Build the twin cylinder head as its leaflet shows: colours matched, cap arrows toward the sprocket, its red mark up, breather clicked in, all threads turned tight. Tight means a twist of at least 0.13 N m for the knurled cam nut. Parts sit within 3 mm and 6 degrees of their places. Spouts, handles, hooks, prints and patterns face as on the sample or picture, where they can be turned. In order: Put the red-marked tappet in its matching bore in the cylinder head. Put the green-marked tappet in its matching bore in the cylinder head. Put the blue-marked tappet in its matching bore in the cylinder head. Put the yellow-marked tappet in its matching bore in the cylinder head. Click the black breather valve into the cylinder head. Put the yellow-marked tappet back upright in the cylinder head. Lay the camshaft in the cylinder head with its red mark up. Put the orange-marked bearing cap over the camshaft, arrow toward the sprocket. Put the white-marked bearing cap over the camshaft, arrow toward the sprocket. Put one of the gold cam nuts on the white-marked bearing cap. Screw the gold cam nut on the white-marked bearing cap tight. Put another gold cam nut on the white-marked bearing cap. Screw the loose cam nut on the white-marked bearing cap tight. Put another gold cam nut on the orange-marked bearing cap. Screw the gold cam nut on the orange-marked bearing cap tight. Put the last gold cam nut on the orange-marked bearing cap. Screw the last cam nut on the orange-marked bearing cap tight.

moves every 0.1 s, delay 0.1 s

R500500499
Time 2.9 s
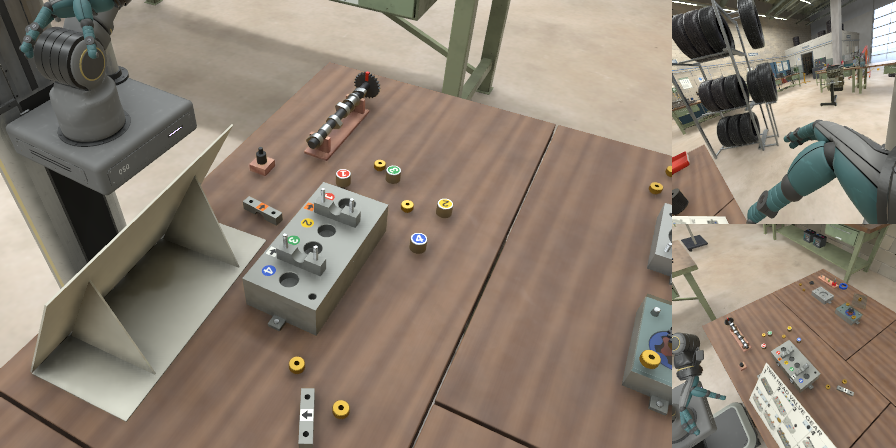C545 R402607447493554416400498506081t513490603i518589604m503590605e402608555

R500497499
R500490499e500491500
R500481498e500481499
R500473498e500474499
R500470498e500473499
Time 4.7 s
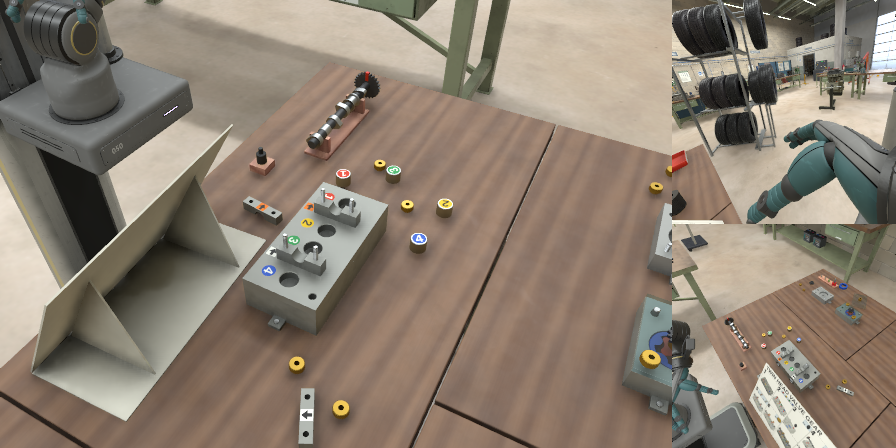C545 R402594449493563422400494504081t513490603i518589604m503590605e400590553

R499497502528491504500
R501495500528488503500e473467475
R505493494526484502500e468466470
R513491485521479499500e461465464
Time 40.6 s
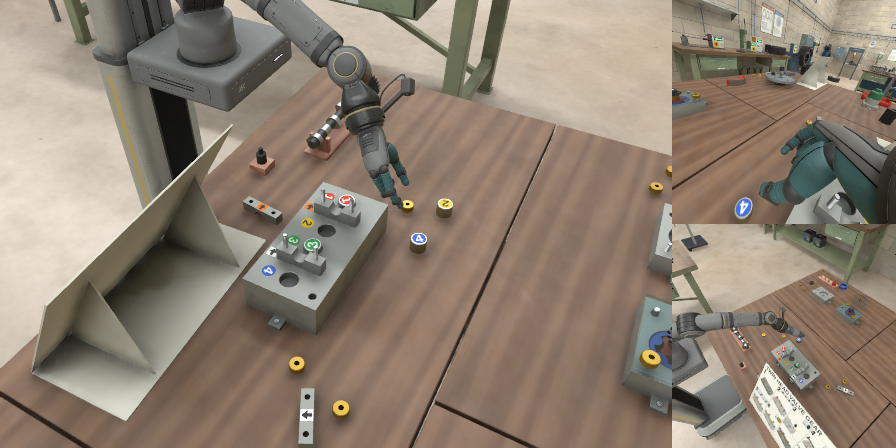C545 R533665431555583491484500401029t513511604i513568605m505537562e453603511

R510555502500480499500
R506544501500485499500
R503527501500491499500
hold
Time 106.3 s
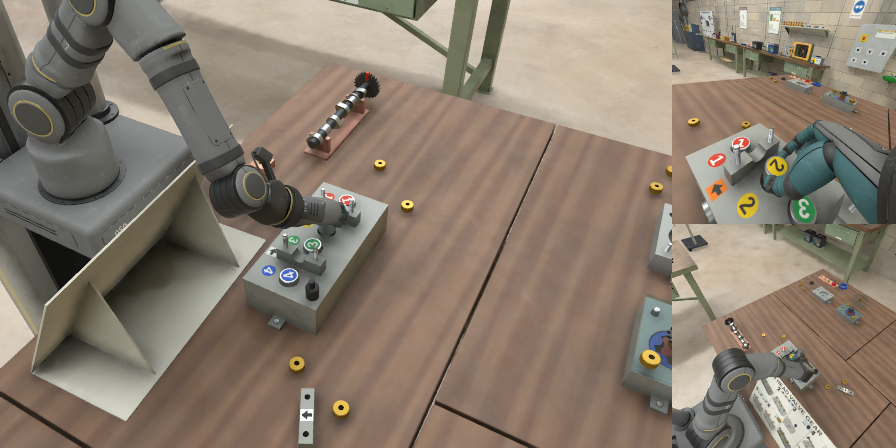C545 R501672426508583556599500487016t513519604i513557606m505538553e429580438

hold
hold
R499501499
R498503499
R498504499500500499500
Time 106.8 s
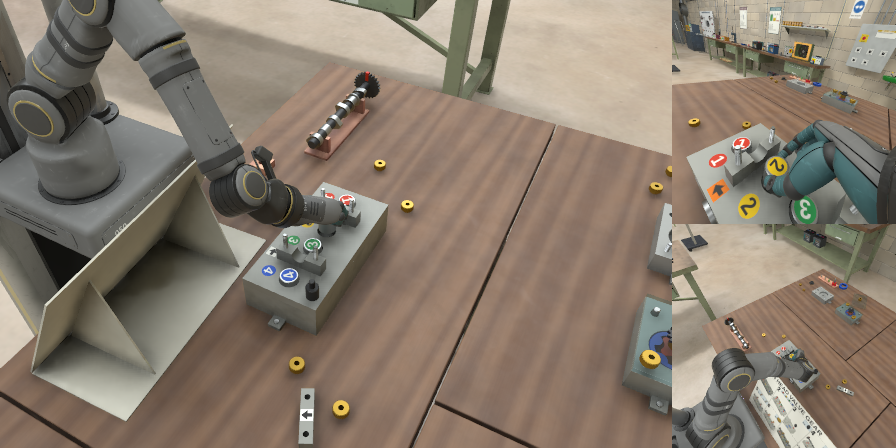C545 R500673426508583556599500487016t513519604i513557606m505538553e429580438

R499504500
R500504500
R500505500
R500506499
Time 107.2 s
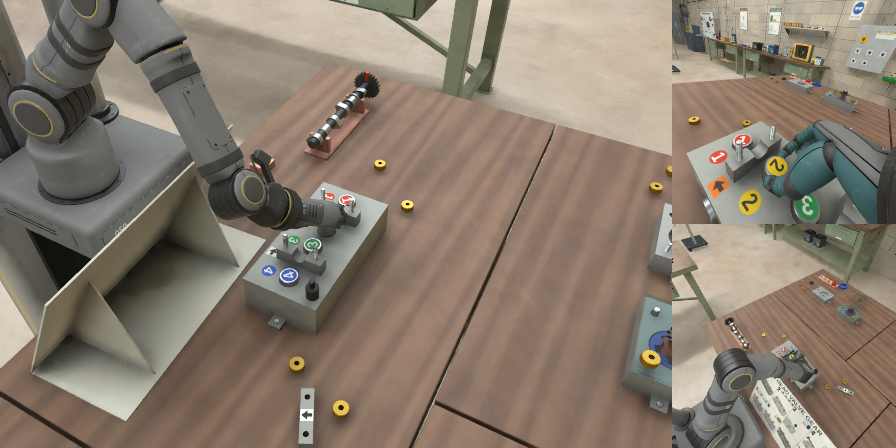C545 R500674427508583556599499487016t513519604i513557606m505538553e430581437

R500507499
R500507499
R500507499
hold
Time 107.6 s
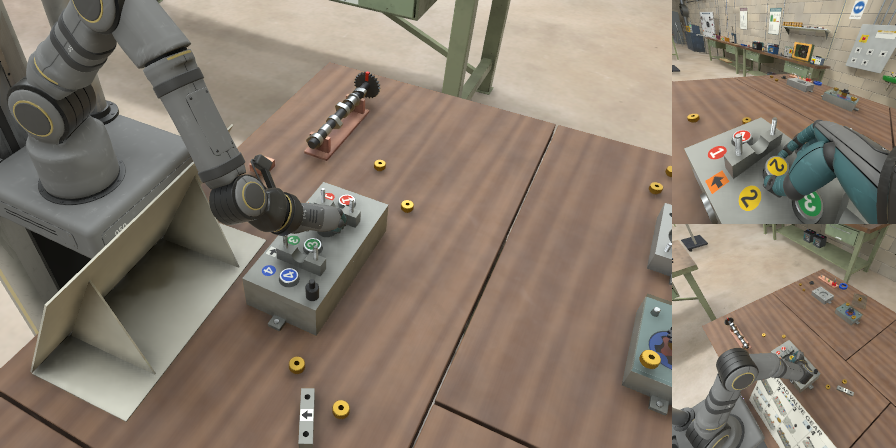C545 R500677426508583555599499487016t513519604i513557606m505538553e431582437

hold
hold
Rt501507499i501492498
Rt500502500i500497500
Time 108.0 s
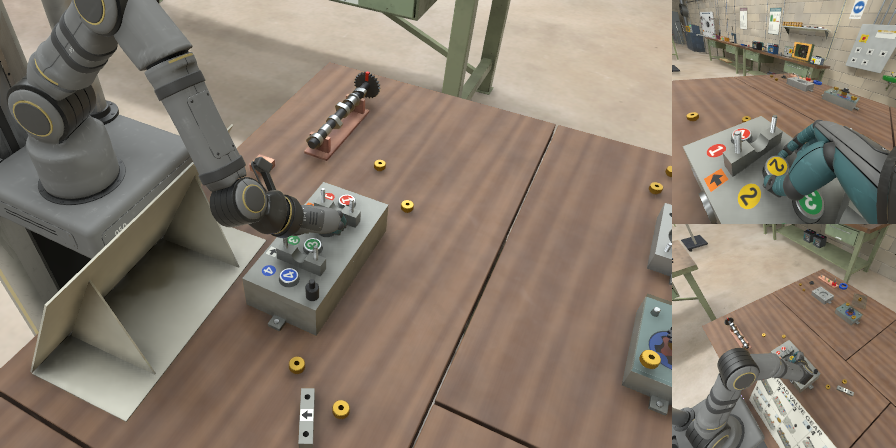C545 R500677426508583555599499487016t513519604i513557606m505538553e432582437

Rt500499500i500501500
Rt500499500
Rt500498500i500502500
Rt500498500i500503500
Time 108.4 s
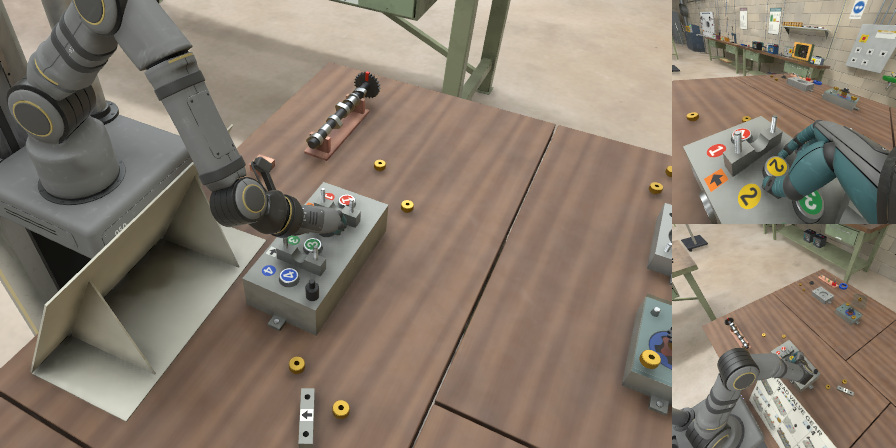C545 R500677426508583555599499487019t513517604i513559606m505538553e432582437

Rt499495500i500507500m500500501
Rt499494500i500507500m500499505
Rt499494500i500505499m500498506
Rt499495500i500501500m500499506
